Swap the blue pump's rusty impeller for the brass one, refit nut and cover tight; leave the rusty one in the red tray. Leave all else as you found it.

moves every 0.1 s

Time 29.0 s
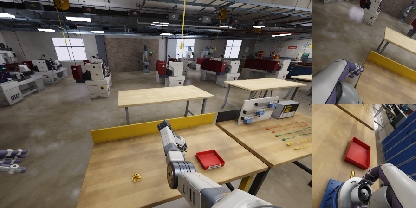C524 R539661412500600500600500497040t515518624i524573625m506573625r490540567l479540559e524613329 L390584319561558554573486433096t515512623i521394624m504394625r487393622l472396602e397620230

R500500500500495500500t500499500i500495500m501500500
R500500500500488500500t501507499i500497499m500497499r500500499
R500500500500480500500t501516497i499494499m500493498r500500497l500500498
R500501500500470500500t501523495i499491498m499490497
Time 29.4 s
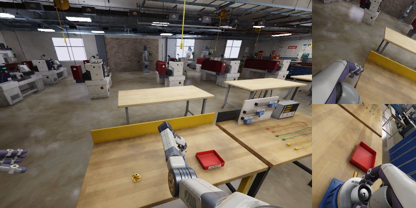C524 R539661412500600500599500517037t516519624i523572625m506572625r490540565l479540558e525618326 L390584319561558554573486433096t515512623i521394624m504394625r487393622l472396602e397620230

R500500500500460500500r500500497l500500497
R500500500500451500500t501522495i499489498m500490497r500500497
R501500500500446500500l501500498e536530470
R501500500500443500500t500521495r500500497l501501498
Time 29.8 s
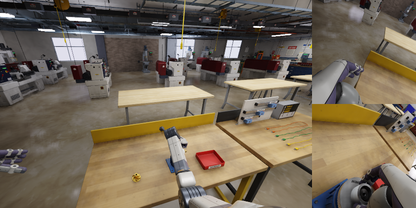C524 R539661412500600499567500575037t516520624i523572625m506571625r491540562l479540556e535631315 L390584319561558554573486433096t515512623i521394624m504394625r487393622l472396602e397620230

R501500500500442500500r500500497l500501498
R501501500500443500500
R501501500500443501500r499500497l500500498
R501500500500443501500
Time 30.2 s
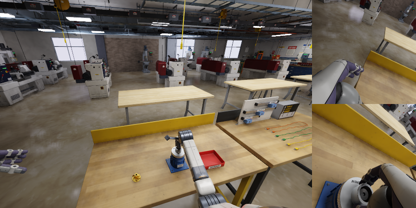C524 R538661412501600500494500600037t516520624i524572625m506572625r490540558l479541553e553635310 L390585319561558554573486433096t515512623i521394624m504394625r487393622l472396602e397620230

R501501500500443501500r500501498l500501498
R501501500500443501500
R502501500499443501500
R501501501499442501500t499522495r499501499l500501499
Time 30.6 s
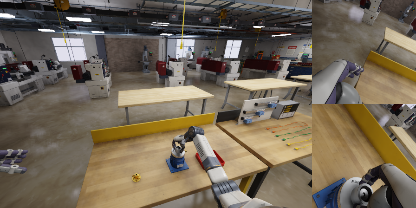C524 R538661412501600500425500566036t516520624i524572625m506572625r490541557l478542552e566626317 L390585319561558554573486433096t515512623i521394624m504394625r487393622l472396602e397620230

R501500501499445501500
R502500501500456501500
R502500501500471501500r500502499
R501500501499486500500
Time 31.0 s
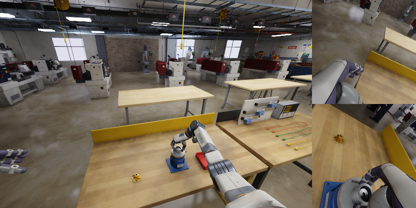C524 R538661412500600501402500518036t516520624i524572626m506572625r490543556l478542551e565613329 L390585319561558554573486433096t515512623i521394624m504394625r487393622l472396602e398620230

hold
hold
hold
R501500501500502500500t499511498i500494499m500495499
R501500501500505500500t500499500i500499500m500499500
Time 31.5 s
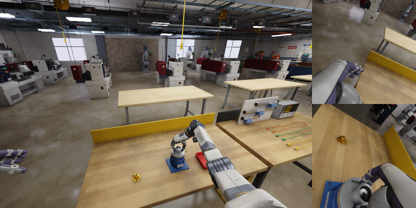C524 R538661412500600501401500517037t516520624i524572626m507572625r490543556l478542551e565611331 L390585319561558554573486433096t515512623i521394624m504394625r487393622l472396602e397620230

R501500501499512500500t500498500i500502500m500502500
R501501501499520500500t500496500i499504500m500504500
R501501500499531500500i499504500m500504500e506527475
R501501499500541500500i500503500
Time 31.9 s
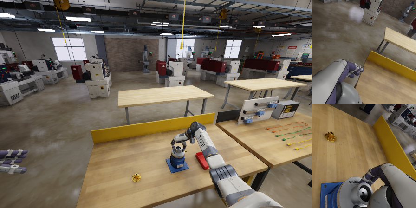C524 R539661412500600500409500541044t516516624i523575626m507575625r490543556l478542551e567618324 L390585319561558554573486433096t515512623i521394624m504394625r487393622l472396602e397620230

R500500499500549500500i500502500m500502500r500499502l500500502
R499500499500555500500t500501500r500498506l501498505e491531469
R499500500500557500500r500498504l501497506
R499500500500557500500r500498507l500498503
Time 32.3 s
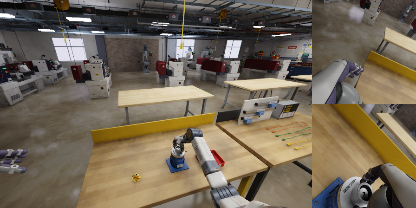C524 R539661412500600500459500591046t516516624i523577626m507577625r490541560l479540555e564630312 L390584319561558554573486433096t515512623i521394624m504394625r487393622l472396602e397620230

R499500501500558500500t499500500l500500502
R499500501500558500500r500499505l500500502
R499500501500558499500r500500502
R499500500499558499500
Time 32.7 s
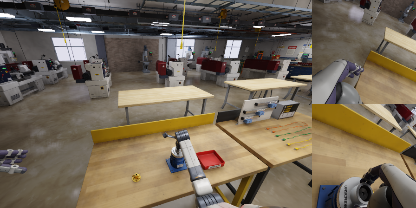C524 R539661412499600500535500594046t515516624i523577626m507577625r490540566l478540558e548635310 L390585319560559554573486433096t515512623i521394624m504394625r487393622l472396602e397620230

R498500500499558499500l501500501
R499500501499558499500
R499499501499558499500
R499499500499556499500l500499501
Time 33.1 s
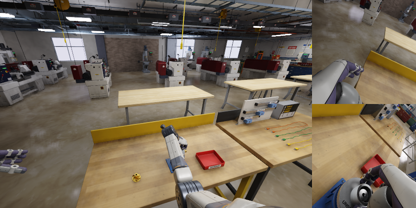C524 R539661412499600501591501540046t515516624i523577626m507577625r490540566l479540559e531626320 L390585319560558554573486433096t515512623i521394624m504394625r487393622l472396602e397620230

R498499499499544499500
R499499500499529499500
R500499500499514500500
hold
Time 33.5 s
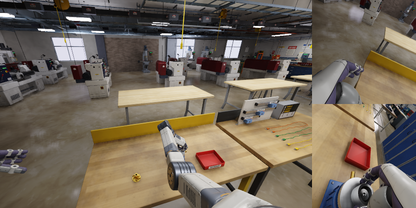C524 R539661412500600500600500496046t515516624i523577626m507577625r490540566l479539560e525613329 L390585319560558554573486433096t515512623i521394624m504394625r487393622l472396602e397620230

hold
R500500500500500500500
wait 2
Rt500505500i500494500m500495500
R500500500500499500500
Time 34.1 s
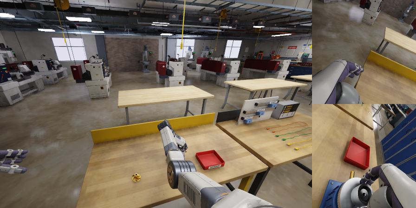C524 R539661412500600500600500495045t515517624i523576626m507576625r490540566l479539560e525613330 L390585319561558554573486433096t515512623i521394624m504394625r487393622l472396602e397620230

R500500500500498500500t500505500i500494500m500495500
R500500500500495500500t500499500i500494500m500495500
R499500500500489500500t501505499i500497499m500498499
R499500500500481500500t501514497i499494498m500494498r500501498l500501498
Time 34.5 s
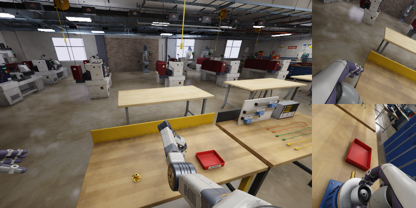C524 R539661412500600500600500503039t515518625i524571626m507572626r490540566l479539560e525615328 L390585319561558554573486433096t515512623i521394624m504394625r487393622l472396602e397620230

R499500499500469500500t501523495i499491498m499491497r500500497l501500497
R500500499500459500500t499516497i499493498m500494498l501501497
R500500499500451500500t499514497r500500497l501501497
R501500499500446500500t498516497i499491498m500492498r500500497e536531470
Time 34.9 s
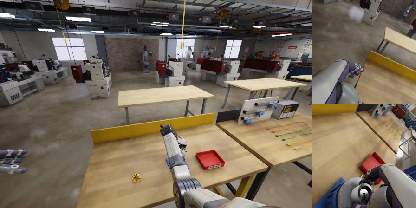C524 R539661412500600500586500552036t517521624i524571625m506573625r490540563l479540556e532628318 L390585319561558554573486433096t515512623i521394624m504394625r487393622l472396602e398620230

R501500500500444500500t499518496i499490498m500491497l500500498
R501500500500442500500t499520495i499489498m499490497r500500497l500500498
R501500500500442501500t498520495l500500498
R502500500500443501500m500490497r500501497l500501498
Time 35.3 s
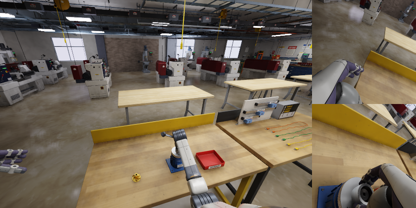C524 R538661412501600499524501597036t516521624i524571625m506572625r490540559l479540553e548635310 L390585319561558554573486433096t515512623i521394624m504394625r487393622l472396602e397620230

R502500500500443501500l500501498
R502500500500443501500
R502500500500443501500r499501499l500501499
R502500501500443501500
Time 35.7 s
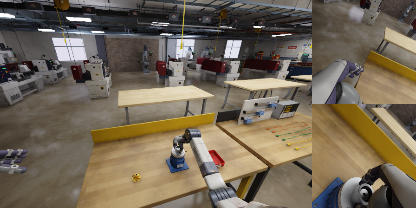C524 R538661411501600500449501586036t516521624i524571625m507572625r490541557l478541552e565629314 L390584319561558554573486433096t515512623i521394624m504394625r487393622l472396602e397620230

R502500501500443501500
R502500501500446501500r500501499
R502499502500457501500
R502499502499471501500
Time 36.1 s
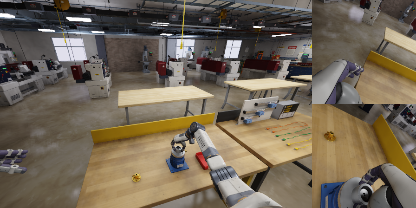C524 R538661411501600501405500531036t516521624i524570625m507572625r490542556l478542551e567616327 L390585319560558554573486433096t515512623i521394624m504394625r487393622l472396602e397620230

R502500502499486501500
hold
R501500502500499500500
hold
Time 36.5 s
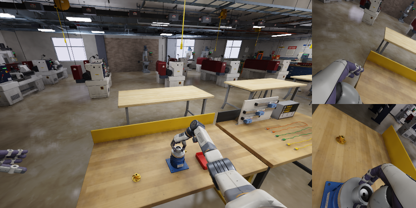C524 R538661411500600501402500518036t516521624i524571625m507572625r490542556l478542551e565612330 L390585319561558554573486433096t515512623i521394624m504394625r487393622l472396602e397620231

hold
R500501501
Rt497520495r500501499
hold
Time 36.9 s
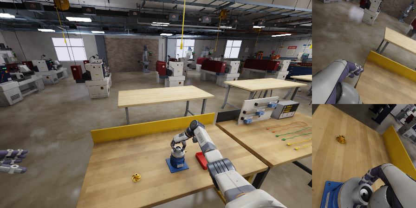C524 R538661411500600501402500518036t516521624i524570625m507572625r490543556l478542551e565612330 L390584319561558554573486433096t515512623i521394624m504394625r487393622l472396602e397620230

hold
R501500502499502500500t499512498i499494499m500494499
R502500502499506500500t500502500i500499500m500499500
R502500502500513500500t501498500i500502500m500502500
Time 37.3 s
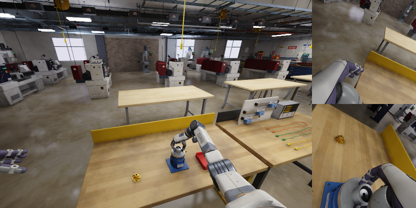C524 R538661411500600500403500522038t515519624i524571626m507573625r490543556l478542551e565612329 L390585319561558554573486433096t515512623i521394624m504394625r487393622l472396602e397620230

R502500502500521500500t501497500i500504500m500504500
R502500501499531500500t500496500i500504500
R501500500499541500500
R500500500500549500500t500499500
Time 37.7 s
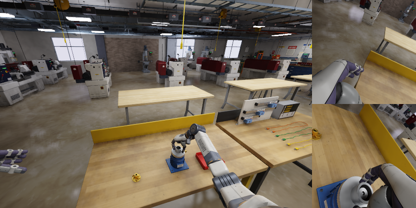C524 R539661411501600499423501563045t515516624i524575626m507577625r490543556l478542551e569621321 L390585319561559554573486433096t515512623i521394624m504394625r487393622l472396602e397620230

R499500500501554500500i500502500r500499502l500499501e492530470
R499500500501556500500r500498503
R499500500500557500500i499501500r500497503l500500503
R499500501500557500500r500499506l500499503
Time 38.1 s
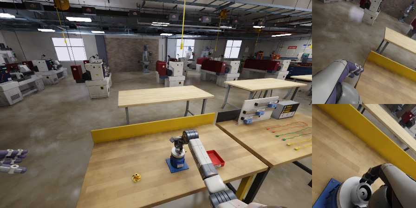C524 R539661412500600500488500599046t516516624i524577626m507577625r490540559l478541553e563632311 L390585319560558554573486433096t515512623i521394624m504394625r487393622l472396602e397620230

R499500501500557500500r500499505
R499500500500557499500t499500500m499501500l501497504
R499500500499557499500r500500502l501498503
R499500500499557499500r500500502l501499503
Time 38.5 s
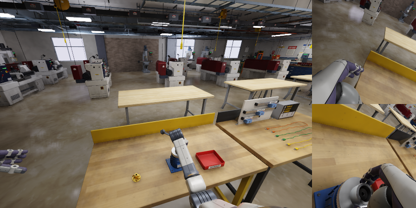C524 R539661412499600500561500579046t515516624i524577626m506577625r490540564l478538557e545633312 L390585319560559554573486433096t515512623i521394624m504394625r487393622l472396602e397620230

R499500501499558499500r500500502
R499500500499558499500r500500502
R499500500499554499500l500500501
R499499500499542499500
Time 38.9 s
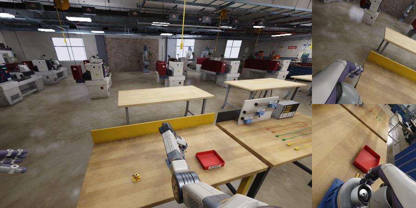C524 R539661412500600500599500516046t515516624i524577626m506578625r490540566l479538559e529622323 L390585319560558554573486433096t515512623i521394624m504394625r487393622l472396602e398620230

R499499500499528500500
R500499499500515500500
hold
hold
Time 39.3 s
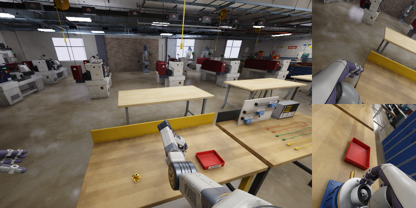C524 R539661412500600501600500497046t515516624i524577626m506578625r490540566l478538559e526614329 L390585319560558554573486433096t515512623i521394624m504394625r487393622l472396602e397620230

hold
hold
Rt500505500i500495500m500495500
R500500500499499500500
R500500500499498500500t500505500i500494500m500495500
